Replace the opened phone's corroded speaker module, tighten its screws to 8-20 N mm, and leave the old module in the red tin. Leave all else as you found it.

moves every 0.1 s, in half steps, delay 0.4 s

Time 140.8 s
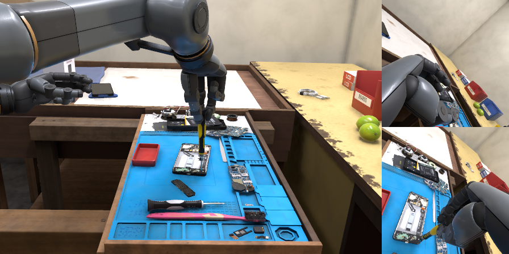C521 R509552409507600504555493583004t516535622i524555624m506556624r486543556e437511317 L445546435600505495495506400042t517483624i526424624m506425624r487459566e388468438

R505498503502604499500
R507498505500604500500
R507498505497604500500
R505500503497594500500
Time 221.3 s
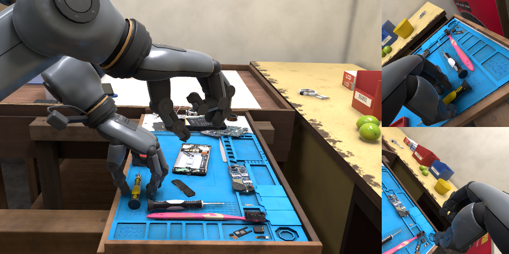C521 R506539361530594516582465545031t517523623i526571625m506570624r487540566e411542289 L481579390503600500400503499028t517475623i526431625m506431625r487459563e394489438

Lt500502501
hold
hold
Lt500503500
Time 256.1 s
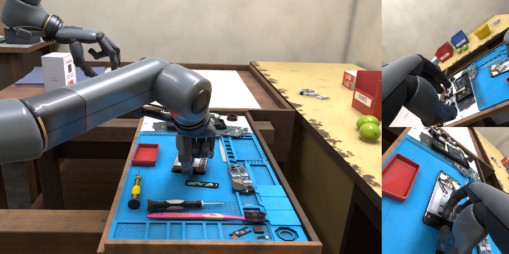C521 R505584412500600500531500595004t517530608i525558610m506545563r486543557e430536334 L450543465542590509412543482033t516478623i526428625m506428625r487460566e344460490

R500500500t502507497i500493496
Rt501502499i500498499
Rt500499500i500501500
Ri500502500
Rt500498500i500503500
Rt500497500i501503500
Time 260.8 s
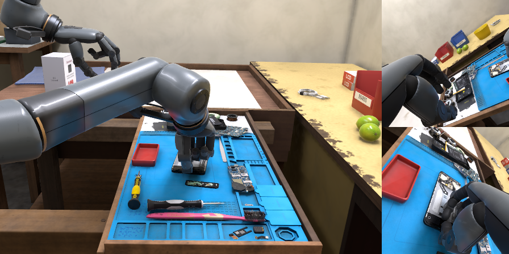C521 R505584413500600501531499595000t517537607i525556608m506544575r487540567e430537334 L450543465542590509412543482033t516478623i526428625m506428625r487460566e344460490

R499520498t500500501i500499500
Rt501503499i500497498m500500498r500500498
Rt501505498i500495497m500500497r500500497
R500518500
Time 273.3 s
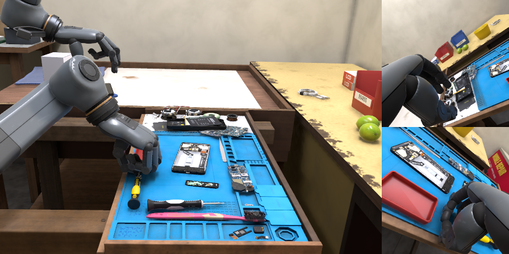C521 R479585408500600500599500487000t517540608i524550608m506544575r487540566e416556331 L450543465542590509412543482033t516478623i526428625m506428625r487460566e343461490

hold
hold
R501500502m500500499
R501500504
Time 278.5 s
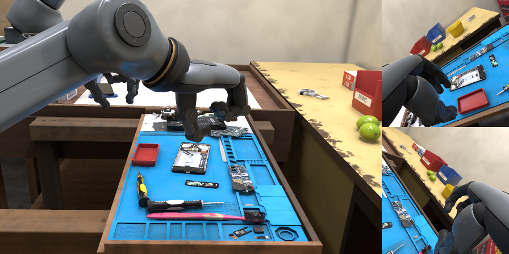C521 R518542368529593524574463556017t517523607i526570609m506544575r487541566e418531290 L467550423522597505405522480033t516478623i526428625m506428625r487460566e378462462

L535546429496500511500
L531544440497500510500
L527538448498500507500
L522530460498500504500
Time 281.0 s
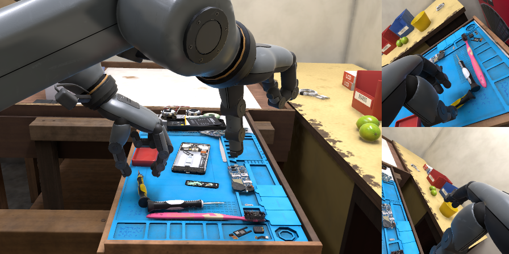C521 R526535359529590533560457568096t516487622i529605624m506607624r487541566e421526291 L483570389503600501402503478033t516478623i526428625m506428625r487460566e394490436

L500520500
L499518498
hold
L500502500
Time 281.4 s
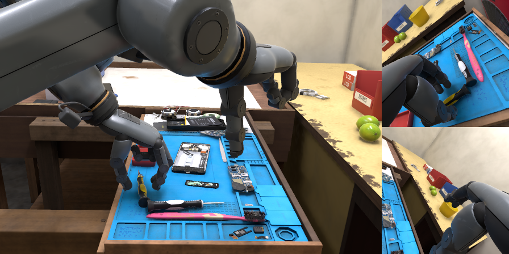C521 R526535359529590532560457568096t516487622i529605624m506607624r487541566e421526291 L483577390503600501403503477033t516478623i526428625m506428625r487460566e395493435

hold
hold
L498506501t501501501
L498508501
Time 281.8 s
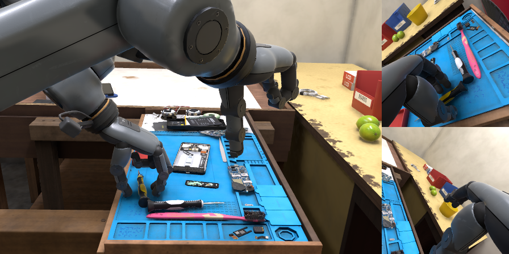C521 R526535359529590532560457568096t516487622i529605624m506607624r487541566e421526291 L483579389503600501403503477033t516478623i526428625m506428625r487460566e395495435

L498510501
L500510500
hold
L500510500
Lt500498500i500502500m500502500
L500508500t500495499i500503499m500502499
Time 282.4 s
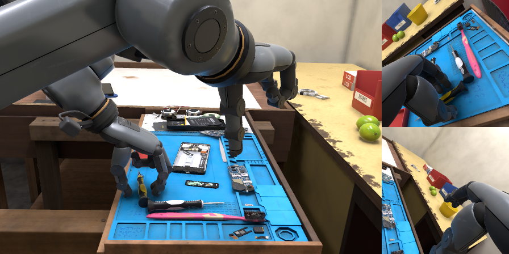C521 R526535359529590533559456568096t516487622i529605624m506607624r487541566e421526291 L483579390503600501403503477033t517478624i526428625m506428625r487460566e395495435

L501506502t501490498i500505499m500504499r500500497
L501504502t501485497i499507499m500506498
Lt502484496i500506499m500506498r500500497
Lt501488497i500505499m500506499r500500497
Lt501493498i500504499m500504499r500500497
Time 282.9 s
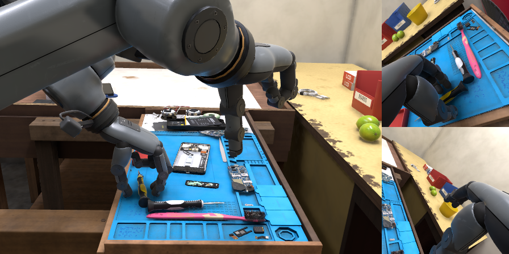C521 R526535359529590533559456568096t516487622i529605624m506607624r487541566e421526291 L483579389503600501403503477031t517477624i526430624m506430624r487460566e395495435

Lt500495499i500505499m500504500r500500497
Lt500494499r500500497
Li500505499m500504499
Lt501492498i500505499m500504499r500499497
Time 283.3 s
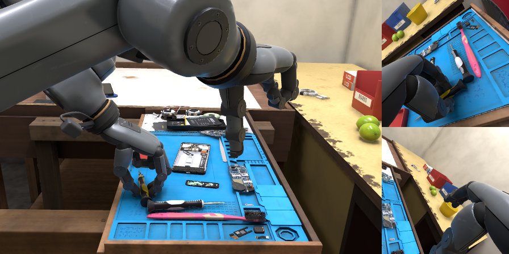C521 R526535359529590533560457568096t516487622i529605624m506607624r487541566e421526291 L483579390503600501403503477011t518464621i525436623m506436623r487460562e395495435

Lm500505499
Lt501491498i500506499
Lr500499499
Lm500505498
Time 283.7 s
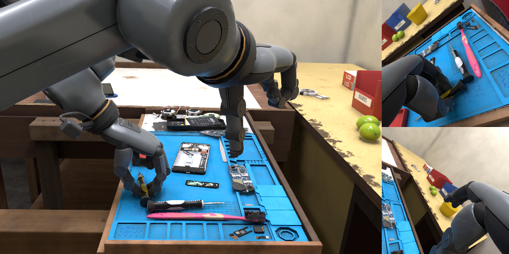C521 R526535359529590533560457568096t516487622i529605624m506607624r487541566e421526291 L483579390503600501403503477010t517464621i525437624m506437623r487460559e395495435

Lt501490497i499507498m500506498r500499499
hold
Rt500503501i500497501m500496500 L500498500
Rt500509502i499491501m500491500 L500486500
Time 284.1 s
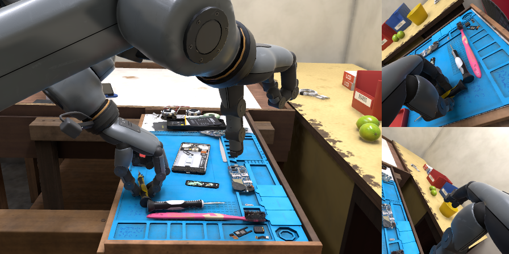C521 R526535359529590533560457568096t516487622i529605624m506607624r487541566e421526291 L483579390503600501403503477010t517464622i525438624m506438624r487458557e395495435

Rt500512502i499488501m500488500 L500470503499498498500
Rt500510501i499489500m500488500 L499456506494494492500
Rt500511500i499491499m500488500 L498452507489488486500e492450516
Rt500509499i499490499m500488500 L496454511484484480500e491446517
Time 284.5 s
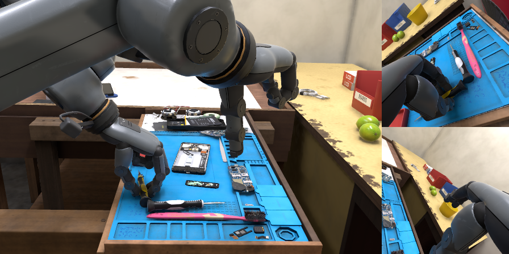C521 R526535359529590533560457568096t516489622i529603624m506605624r487541566e421526291 L483579390503600501403503477010t517464622i525438624m506438624r486458556e395494435

Rt500510499i499489499m500488500 L496458511480482478500e488448517
Rt500511500i499488500m500488500 L496462514480482478500e487452513
Rt500512500i499488500m500488500 L497460512480482478500
Rt500511500i499494500m500490500 L496462511481482476500
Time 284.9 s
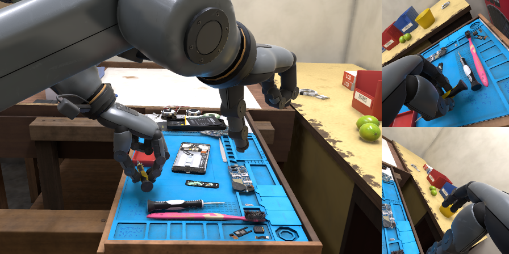C521 R526535359529590533560457568070t517503624i527589625m506590624r487541566e421526291 L483570391511599496405509471010t517464622i525438624m506438624r486458556e393484439

Rt500509500i500496500m500495500 L497464512481480476500
Rt500502500i500497500m500497500 L497470512481480476500
R497500502t500502500 L497476512481480476500
R485498517497500502500i500499500m500498500 L496482511480480478500
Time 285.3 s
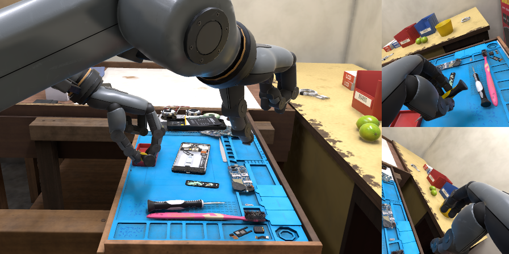C521 R526535359529590533560457568042t517516624i526574624m506575624r487541566e421526291 L483561393529594483412520457010t517464622i525438624m506438624r486458556e390475441

R472496530494502505500t501506499i500498500m500497499r500500497 L496488511479480476500t501489496m500506498
R461496544491504507500t500501500i500501500m500499500r500499500 L497494512480480475500
R449496555490504510500t500504500i500498500m500498500r500500499e502488496 L496500511481480476500
R443494563490502510500t500499501i500500501m500502501r500500502 L497504510481482476500
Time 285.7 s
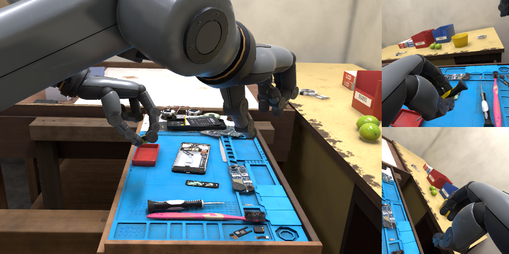C521 R526535359529590532560457568033t517521624i526571624m506571624r487541566e421526291 L483555395548584476424527442010t517464622i525438624m506438624r486458556e389471442

R437494568489502511500t500499500 L497504510480482475500
R435494572487504513500i500501500m500502500 L496506508480480475500
R435494572487504513500 L496506508480480475500
R435494572487504513500 L497506510480482475500
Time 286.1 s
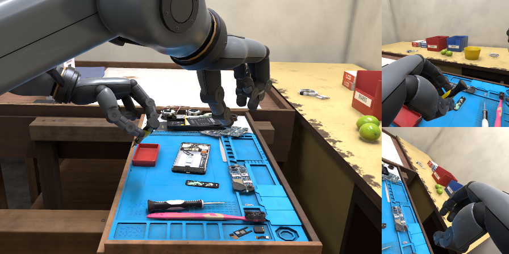C521 R517534369524594526564465569028t517525623i526570624m506569624r487540565e421524290 L483553397566570473438530427009t517464622i525438624m506438624r486458556e390474442

R436494571487504513500 L497504510480482478500
R438494570489504511500 L499504508480480478500
R441494564489502511500 L498506507481480476500
R449494555490502510500 L499506508481480476500
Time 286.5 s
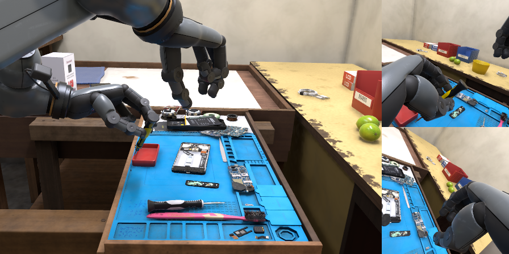C521 R502534384515597516568478570031t517523623i526571625m506571624r487540567e425523296 L483553399581552474454528416009t517464622i525438624m506438624r486458556e392481441

R458498546492502509500 L499506508480482475500
R469508532494502505500 L499506508480482475500
R482516519497500502500 L499506508481480476500
R493520508 L499506506481480476500e503532465
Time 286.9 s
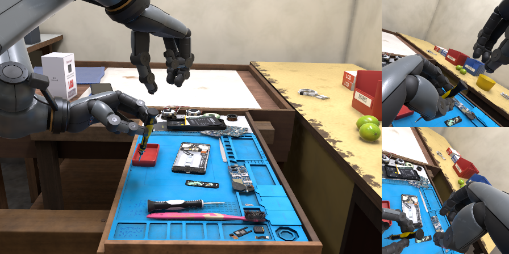C521 R489532398507599507571490569031t517523623i526571625m506571624r487540567e430522305 L483554401592534480471522407009t517464622i525438624m506438624r486458556e394489438

R498522501 L499504506483484478500t502489496i500506499m500506497e502520460
R499514498 L500502503490490487500
R500504500500500500500
L498500501
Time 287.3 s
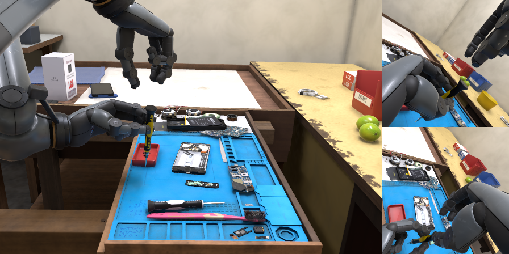C521 R483534405504600503572495569031t517523623i526571625m506571624r487540567e432523309 L483555404598514490488511401009t517464622i525438624m506438624r486458556e395497433

L498498501500500500500
R500502500
R503512498 L502500499500500497500
R508524497 L502500499501500494500e502514503
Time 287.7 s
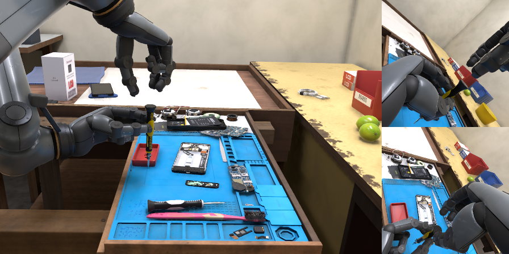C521 R483537404504600503572495569031t517523623i526571625m506571624r487540567e431523308 L483555405600505495495506400009t518464622i525438625m506439623r486458556e395498430

R509530495 L500502500501500492500e501520507
R508530497 L501500502502500493500
R504532499
R502532499
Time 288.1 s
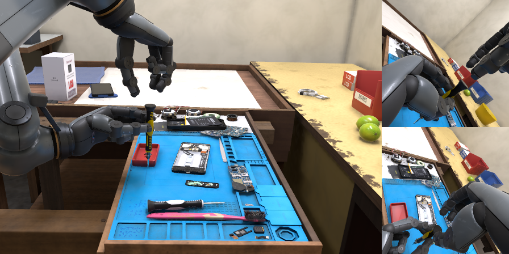C521 R484539404504600503572495569031t517523623i526571625m506571624r487540567e431524308 L483555404600504495495506400009t518464622i525438625m506439623r486458556e395500430

R500530500
R500524500 L500500500499500498500
R500514500
hold
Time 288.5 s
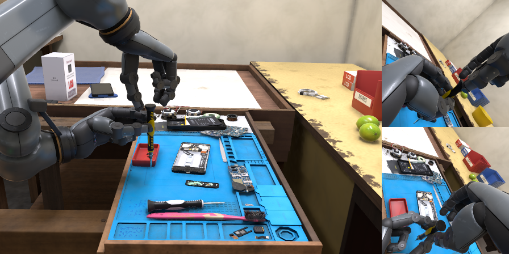C521 R485546403504600503572495569031t517523623i526571625m506571624r487540567e430527307 L483555405600501495495507400009t518464622i525438625m506439623r486458556e395501430

hold
hold
R500496500
Rt500502500i500498500m500497500
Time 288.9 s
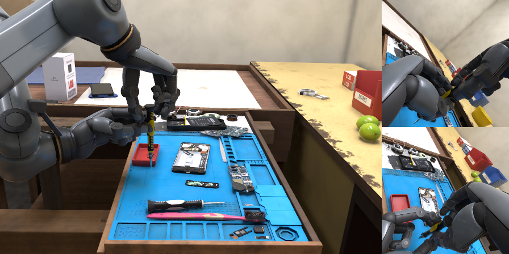C521 R485550403504600503572495569031t517523623i526571625m506571624r487540567e429529307 L483555405600500495495507400009t518464622i525438625m506439623r486458556e395502430

R500496500t500505500i500495500m500495500 Lt500489496
hold
Rt500504500i500495500m500495500
Rt500503500i500495500m500495500
Rt500503500i500495500m500495500
